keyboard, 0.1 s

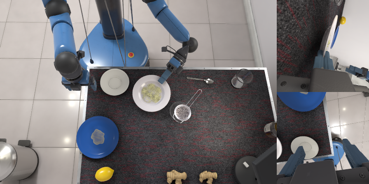R -233 882 334, 0 100 0, -100 0 0, 94. L 120 1020 419, -61 36 -71, -21 -93 -29, 4. Camera 1076, 0 94 33, 100 0 0

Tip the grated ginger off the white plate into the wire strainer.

L> d7 r13 s3 i2 j3 x4
